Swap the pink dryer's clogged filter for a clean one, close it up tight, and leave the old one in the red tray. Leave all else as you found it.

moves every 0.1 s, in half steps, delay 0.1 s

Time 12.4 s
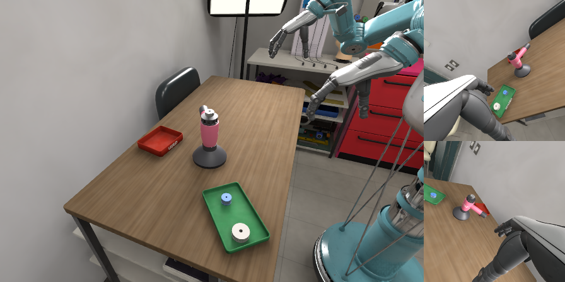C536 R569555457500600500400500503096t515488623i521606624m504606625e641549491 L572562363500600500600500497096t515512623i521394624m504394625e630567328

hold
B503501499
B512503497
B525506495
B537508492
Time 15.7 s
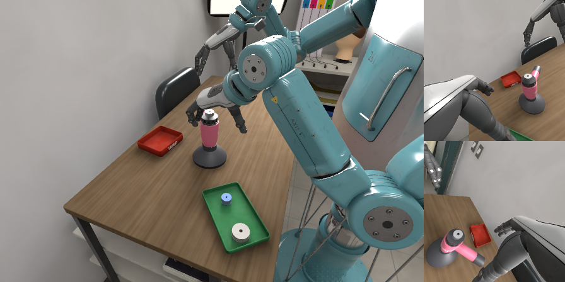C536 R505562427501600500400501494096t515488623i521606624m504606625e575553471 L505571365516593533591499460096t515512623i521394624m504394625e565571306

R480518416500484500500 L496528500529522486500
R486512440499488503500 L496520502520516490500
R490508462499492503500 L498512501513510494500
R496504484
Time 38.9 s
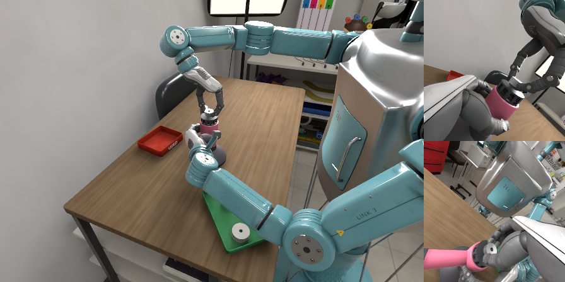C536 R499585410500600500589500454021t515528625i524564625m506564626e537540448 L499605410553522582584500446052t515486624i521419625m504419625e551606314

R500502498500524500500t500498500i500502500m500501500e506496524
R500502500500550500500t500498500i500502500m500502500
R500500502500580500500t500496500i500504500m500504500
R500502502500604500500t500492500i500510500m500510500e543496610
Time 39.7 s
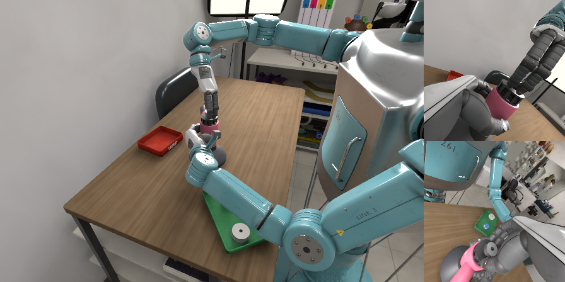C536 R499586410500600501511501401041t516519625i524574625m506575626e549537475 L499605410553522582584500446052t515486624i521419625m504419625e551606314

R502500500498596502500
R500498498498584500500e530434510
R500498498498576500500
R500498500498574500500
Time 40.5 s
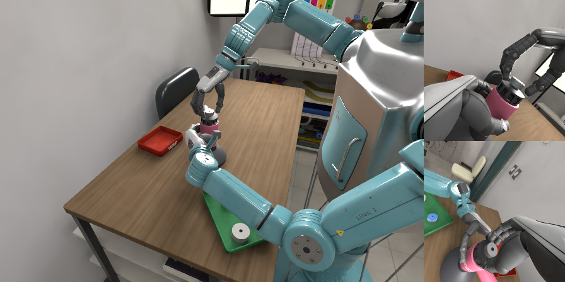C536 R499586409500600500409500459041t516519625i524575625m506575626e558520481 L499605410553522582584500446052t515486624i521419625m504419625e551606314

R498500498500608502500
R498500500500616502500e453480408
R500500500500618500500
R500500500500620500500e459494396
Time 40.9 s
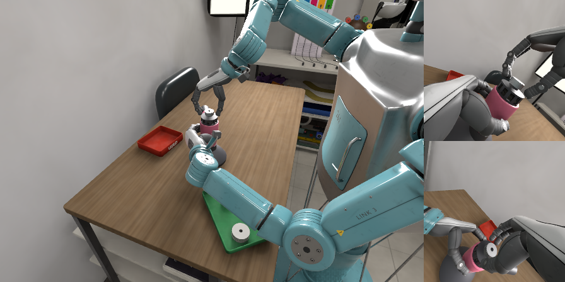C536 R499586409500600500406500533041t516519625i524575625m506575626e550516466 L499605410553522582584500446052t515486624i521419625m504419625e551606314

R500500500500620500500
R500500500500618500500
R502502498500610498500
R502502498500592498500e486518440
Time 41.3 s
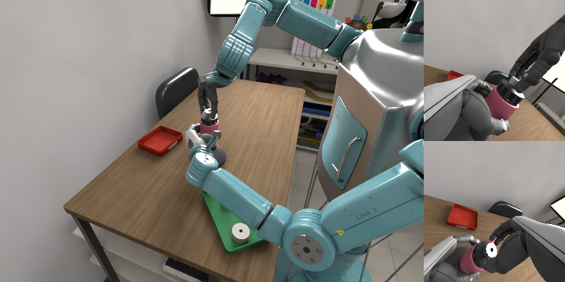C536 R499586410499600500465500594041t516519625i524575625m506575626e542518447 L499605410553522582584500446052t515486624i521419625m504419625e551606314

R502500500500566500500e496498452
R500498500500534502500
hold
hold
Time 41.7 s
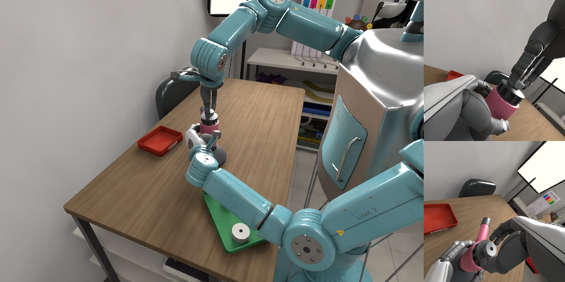C536 R499586409500600500515500599041t516519625i524575625m506575626e540520437 L499605410553521582584500446052t515486624i521419625m504419625e551606314

hold
R500500500500498498500t500507500i500495500m500494500
R500498502t500508500
R500500502i500495500m500494499
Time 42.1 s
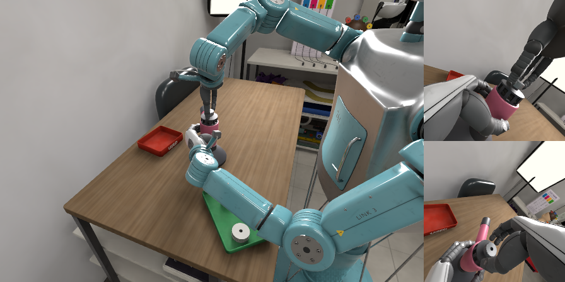C536 R499586409500600500515500599039t516520625i524574625m506574626e540520437 L499605410553522582584500446052t515486624i521419625m504419625e551606314

R498502502t499506499i500495500m500494499
Rt499506500i500495500m500494500
Rt500501500i500495500m500495500
Ri500494500m500495500
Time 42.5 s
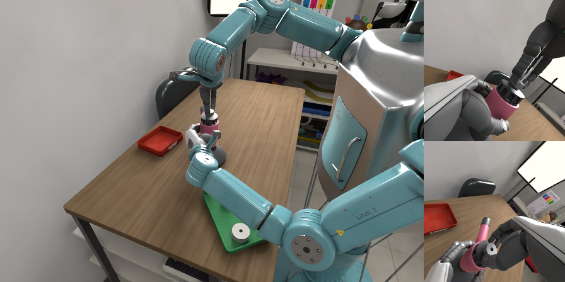C536 R499586410500600500514500599025t515527625i524567626m506566625e540520437 L499605410553522582584500446052t515486624i521419625m504419625e551606314

R500500500500496500500i500494500m500500499
R500502500500476500500t500506498i499499499m500498499
R500502500500450500500t501512497i499498498m500496498
R500500500500420500500t501513497i499497499e516472544
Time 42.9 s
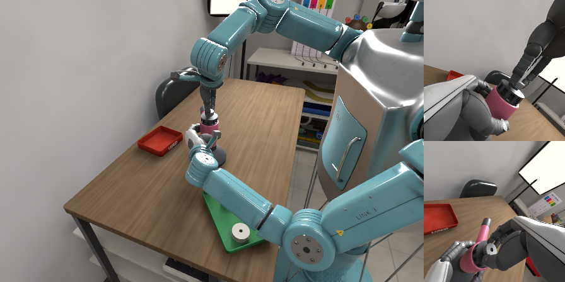C536 R499586410500600500507500600023t515526625i524563626m506565625e541519438 L499605410553522582584500446052t515486624i521419625m504419625e551606314

R500500500500396500500i499495499m500495499
R498500502500386500500t500513497m500495498e529474580
R498500502500384500500t500514497i499494498m500494498
R498500500500382500500t500515496e539492596
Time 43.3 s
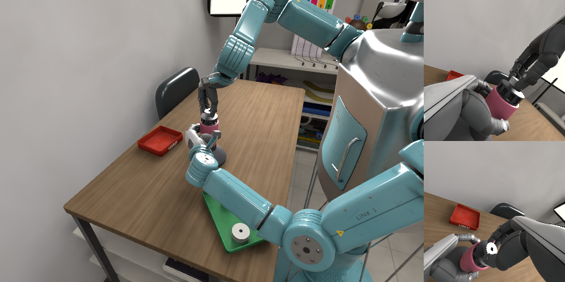C536 R499586410500600500441500581021t516528624i524564626m506564625e545514450 L499605410553522582584500446052t515486624i521419625m504419625e551606314

R500500500500382498500
R500500500498382498500e545520598
R500500502498386498500t500514496
R500500502498400500500e536516560
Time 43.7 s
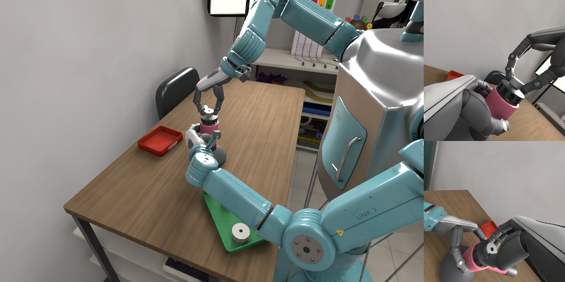C536 R499586409501600501400501507020t515528624i524564625m507564625e553514471 L499605410553522582584500446052t515486624i521419625m504419625e551606314

R498500500498414500500
R498500500498420500500
R498500500498422500500
R498500500500424500500e492540510 Lt505464490
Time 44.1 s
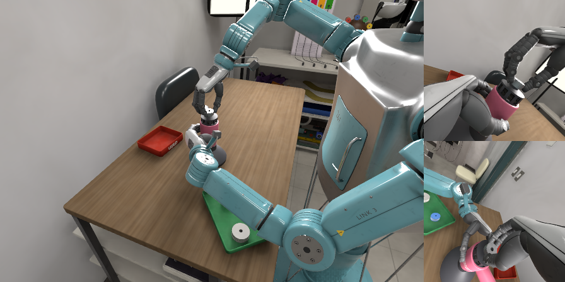C536 R499586409501600500418501443020t515529624i524564625m507564625e559519481 L499605410553522582584500446052t515486624i521419625m504419625e551606314

R498500500500426500500
R498502500500418500500
R500502500500408500500
R500502500500398500500e452546452
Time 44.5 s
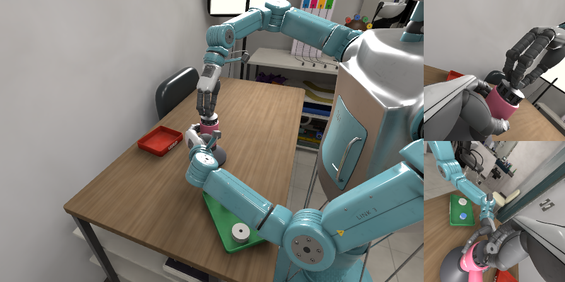C536 R499586410501600500461500408020t516528624i524564625m507564625e556530482 L499605410553522582584500446052t515486624i521419625m504419625e551606314

R500502500502388500500
R500502500502382498500
R500502500502382498500e439514384
R502500498500390498500
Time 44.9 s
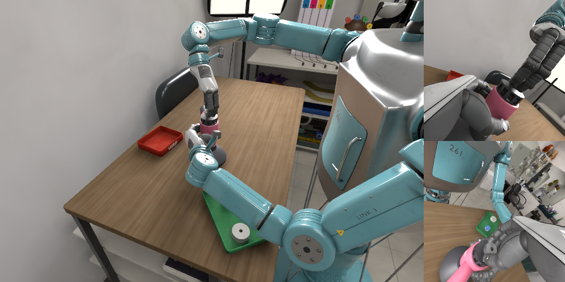C536 R499586410500600500539500408020t516529624i524564625m507564625e545538469 L499605410553522582584500446052t515486624i521419625m504419625e551606314

R502500498502406500500
R502500500502434500500t498513496
R502500500504468498500
R502500500504490498500
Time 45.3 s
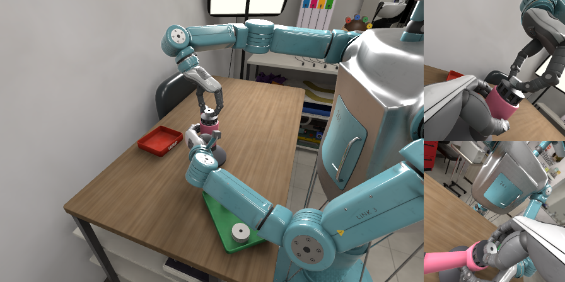C536 R499585410500600499587499451020t516529624i524564625m507564625e538539449 L499605410553522582584500446052t515486624i521419625m504419625e551606314

hold
hold
Rt500507498i500497499m500496499
R500498498t500501500i500499500m500499500
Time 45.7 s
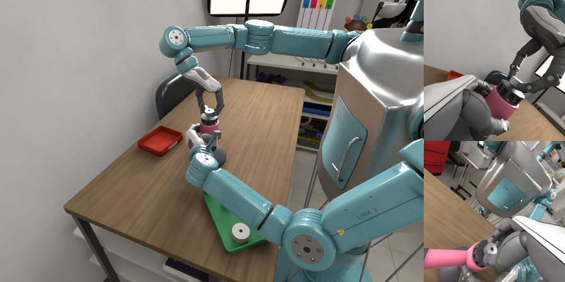C536 R499586410501600500589499455021t515528624i524564625m507564625e537539447 L499605410553522582584500446052t515486624i521419625m504419625e551606314

R500498498500498500500t500499500i500501500m500501500
R502500498500502500500t500499500i500502500m500502500
R502502500500524500500t500499500i500503500m500503500e506494530
R500502500500550502500t499498500i500503500m500503500
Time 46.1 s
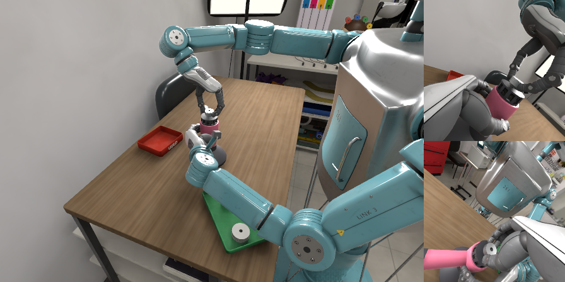C536 R499585409501600500588499453025t515525625i524566625m507566625e537539447 L499605410553522582584500446052t515486624i521419625m504419625e551606314

R500502502500580502500t499493500i500508500m500508500
R500500502500604500500t500492500i500507500m500508500e543494610
R500500502500616500500t500495500i500506500
R500498502500618500500e561474600
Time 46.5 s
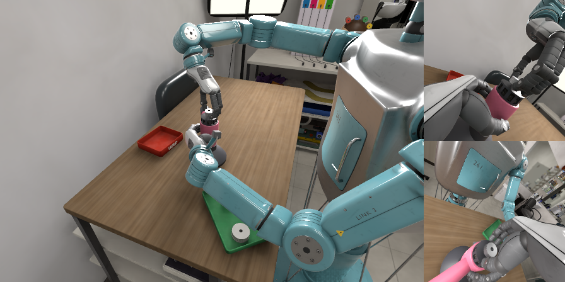C536 R499586409500600501543501410039t515519625i524573625m507574626e543538464 L499605410553522582584500446052t515486624i521419625m504419625e551606314

R500498500498614502500
R500498500498606502500
R500500500498594502500e542440532
R500500500498582500500e534426510
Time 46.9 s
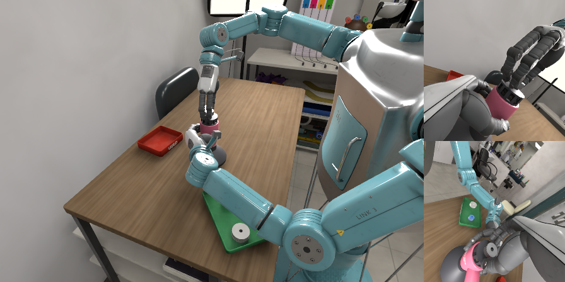C536 R499586409501600501465501406041t515518625i524575625m507575626e555531481 L499605410553522582584500446052t516486624i521419625m504419625e551606314

R500498500498574500500
R500500500498572500500
R500498500500570500500e504456478
R502500500500572500500e492492486
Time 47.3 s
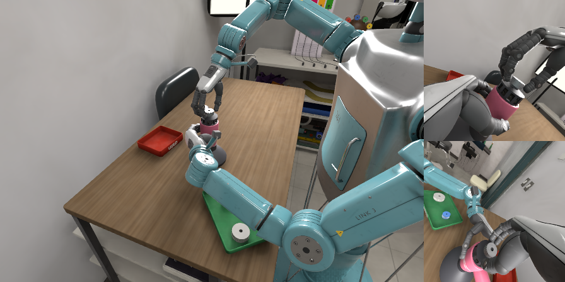C536 R499586409501600500421501438041t515518625i524575625m507575626e560516480 L499605410553522582584500446052t516486624i521419625m504419625e551606314

R498500498500576500500
R496500500500592502500 Lt503464490i499525495m501515496
R498498498500606502500
R500498498500614502500e459474410
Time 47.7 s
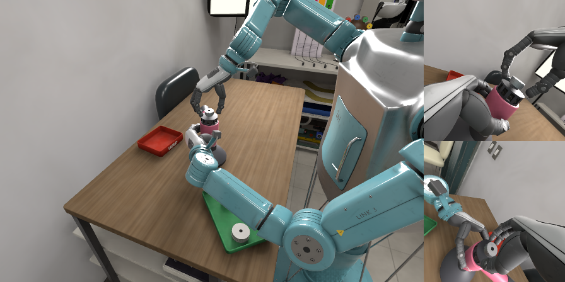C536 R499586410501600501400501495041t515518625i524575625m507575626e556513474 L499605410553522582584500446052t515486624i521419625m504419625e551606314

R498498500500618500500
R498498500500620500500e461494398
R500502500500618500500
R502502500502618500500e467518404
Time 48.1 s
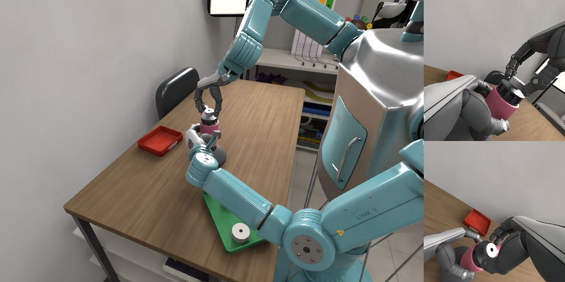C536 R499585410500600499431501573041t515518625i524575625m507575626e548510455 L499605410553521582584500446052t515486624i521419625m505419625e551606314

R502500498502616500500
R502500498500598500500
R502502500500576500500
R500500500500542500500
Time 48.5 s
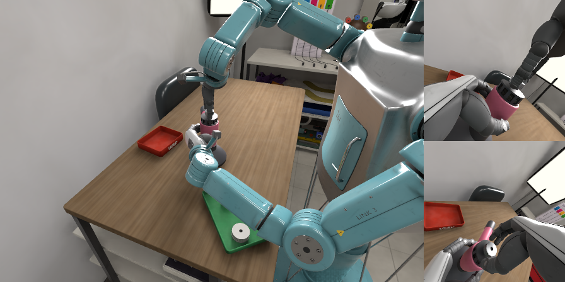C536 R499586409500600500502500600041t515518625i524575625m507575626e542515438 L499605410553522582584500446052t515486624i521419625m505419625e551606314

R500500498500514500500
hold
hold
Rt500504500i500497500m500497500
R498498502t500507500i500495500m500494500
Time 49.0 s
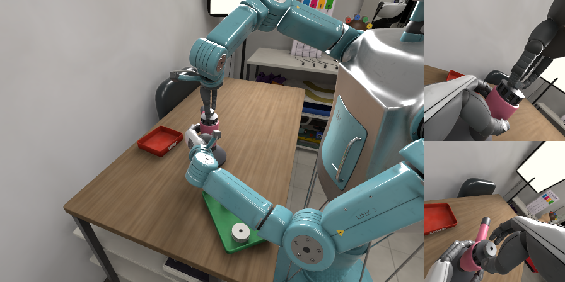C536 R499586409500600500515500599041t515519625i524575625m507575626e541518436 L499605410553522582584500446052t515486624i521419625m505419625e551606314

Ri500495500
R498500502t500506500i500495500m500494500
R500502502t500505500i500495500m500494500
Rt500505500i500495500m500494500
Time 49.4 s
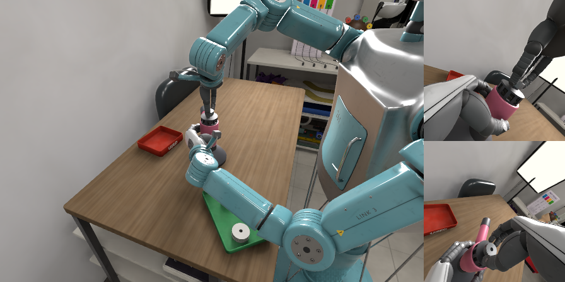C536 R499585410500600500514500599027t515526625i524569625m507568626e541518436 L499605410553522582584500446052t515486624i521419625m505419625e551606314

Rt500500499i500495500m500494500
R500500500500496500500i500495500m500499499
R500500500500476500500i500495500
R500500500500450500500t500504500i499499500m500497499e510476518
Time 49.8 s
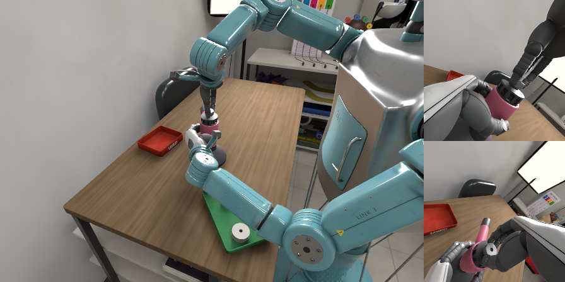C536 R499586410500600500511500599024t515525624i524564626m507565626e541518436 L499605410553522582584500446052t515486624i521419625m505419625e551606314

R500500500500420500500t501510499i499497499m499494499
R500500500500396500500t501512498i499497498m499493498
R500500500500384500500t501512497i499495498e523488586
R500500500500384500500t500513496
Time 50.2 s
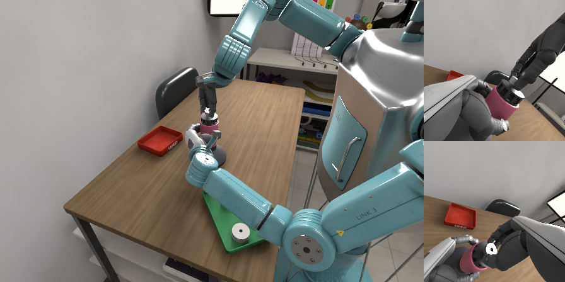C536 R499585410500600500450500586021t516527625i524563625m506563626e544512445 L499605410553522582584500446052t515486624i521419625m505419625e551606314

R500500500500384498500t500514496i499494498m500493497
R500500500500384498500
R500500500498382500500e545526602
R500500502498386500500t499513497
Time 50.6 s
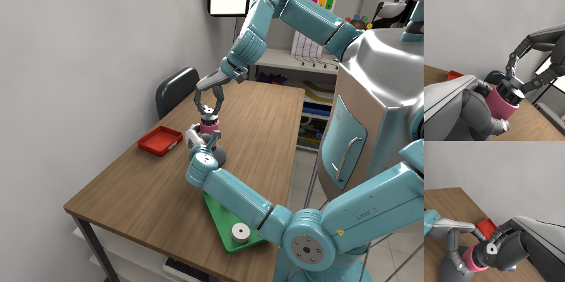C536 R499585409501600501402500518021t516528624i524563625m506564625e551513466 L499605410553522582584500446052t515486624i521419625m505419625e551606314

R500500502500400500500
R498500502500414500500e524524544
R498500502498420498500
R498500502498424498500
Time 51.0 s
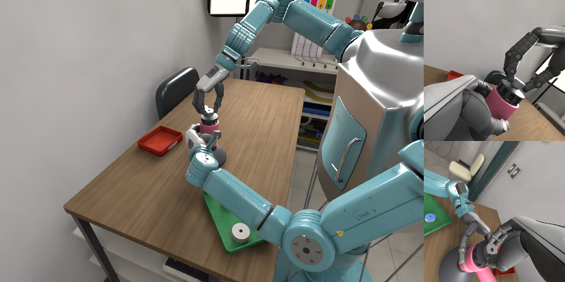C536 R499585409500600501414500448021t515528624i524563625m506564625e558519480 L499605410553522582584500446052t515486624i521419625m505419625e551606314

R498502502500426498500e494538510
R498502502500426500500
R498502500500418500500
R498502502500408498500
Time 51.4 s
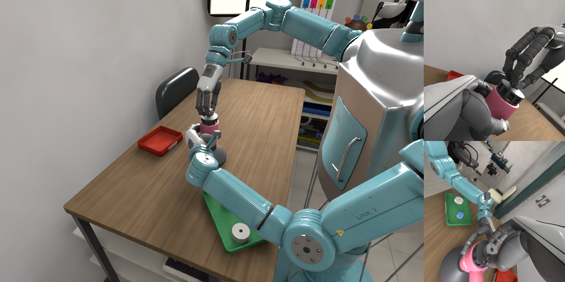C536 R499585409500600500454500411021t515528624i524563625m506564625e558527483 L499605410553522582584500446052t515486624i521419625m505419625e551606314

R498502500500400498500e452542450
R500502500500390498500
R500500500502384500500
R500498500502382500500e439512388
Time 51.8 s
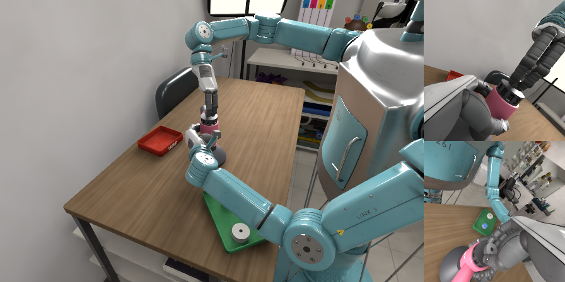C536 R499585410500600500528500404021t515528624i524563625m506564625e548537474 L499605410553522582584500446052t515486624i520419625m505419625e551606314

R500494500502390498500
R500492500502408498500
R500492498502436498500
R502492498502468498500
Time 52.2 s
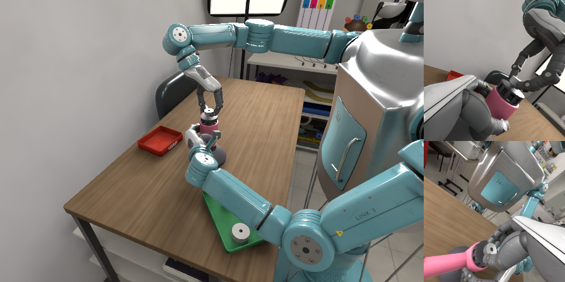C536 R499585410500600499585500447021t515528624i524563625m506564626e538539453 L499605410553522582584500446052t515486624i520419625m505419625e551606314

hold
hold
R500498500t499510497i499495499m500494498
R500502500t500504499i500498499m500498499
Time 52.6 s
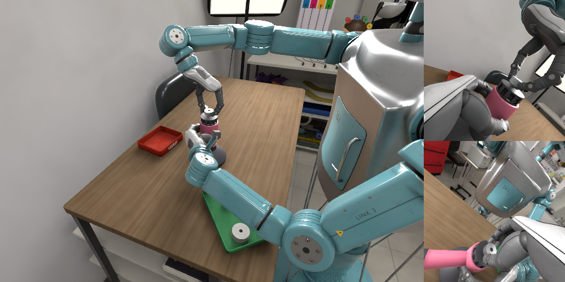C536 R499585410500600500589500454021t515528624i524563625m506564626e537539448 L499605410553522582584500446052t515486624i520419625m505419625e551606314

R500502498500498500500t500499500i500501500m500501500
R500502498500502500500t500499500m500501500
R500502498500524500500t500498500i500502500m500502500e508494526
R500502500500550502500t500498500i500502500m500502500
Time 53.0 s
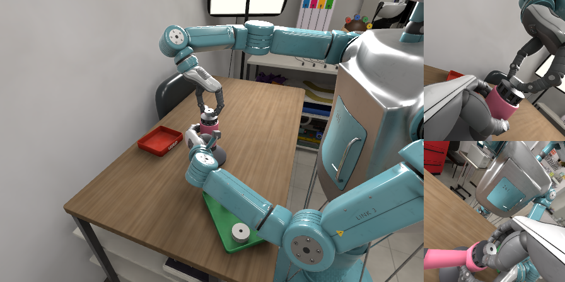C536 R499585409500600500588500452024t516526625i524565625m506565626e537540447 L499605410553522582584500446052t515486624i520419625m505419625e551606314

R500500502500582502500t499495500i500505500m500506500 Lt505464490
R500502502500606500500t500493500i500508500m500509500e541496610
R500500502500616500500i500507500
R500498502498616500500t500497500i500505500e563478602
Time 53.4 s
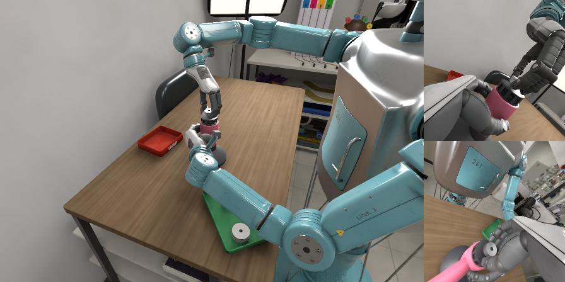C536 R499586409500600501542501409036t515521625i524571625m506573626e543539464 L499605410553522582584500446052t515486624i521419625m505419625e551606314

R500498502498612502500
R500500500498606502500e552456558
R500500498498594502500e542434532
R500498500498582500500
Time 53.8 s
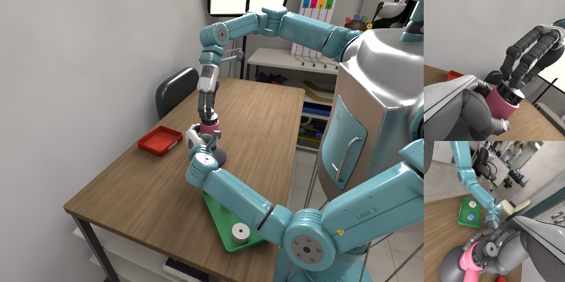C536 R499586409500600501464501407041t515519625i524575625m506575626e554532481 L499605410553521582584500446052t516486624i521419625m505419625e551606314

R500498500498576500500
R502500500498574500500
R502500500498572500500e504464484
R500500500498572500500e490500488
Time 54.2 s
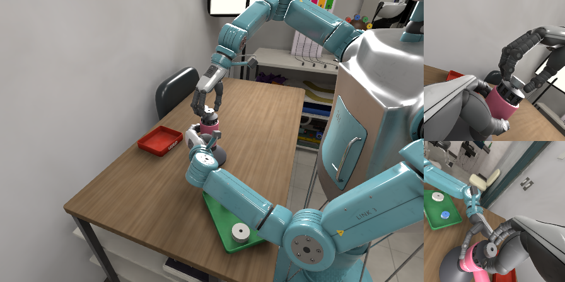C536 R499585409500600501420501439041t515519625i524575625m506575626e559518481 L499605410553522582584500446052t516486624i521419625m505419625e551606314

R498500500500580500500e476526488
R498498498500596502500
R498498498500610502500
R498498498500618502500
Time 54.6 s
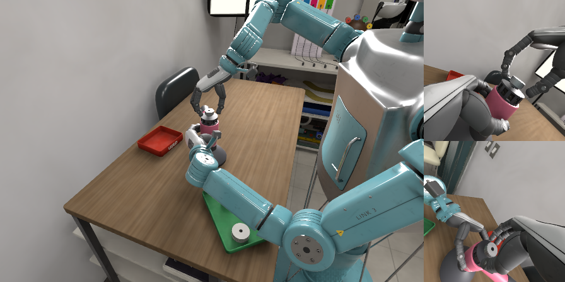C536 R499586409501600500400501499041t515519625i524575625m506575626e555519476 L499605410553522582584500446052t516486624i521419625m505419625e551606314

R498500500500620500500e453486400
R498500500500618500500
R500500500502618500500e465500398
R502500500502620500500
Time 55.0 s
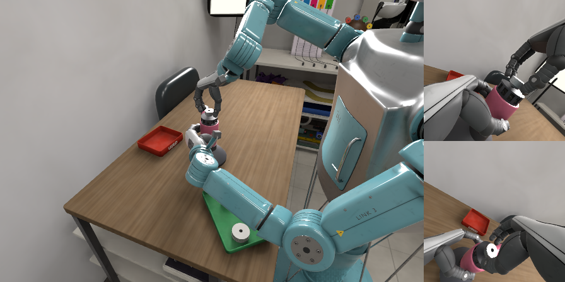C536 R499585409500600500435500576041t515519625i524575625m506575626e545517457 L499605410553522582584500446052t516486624i521419625m505419625e551606314

R502500500500612500500e477518422
R502500500500594500500
R500500500500570500500e494506452
R500500498500536500500
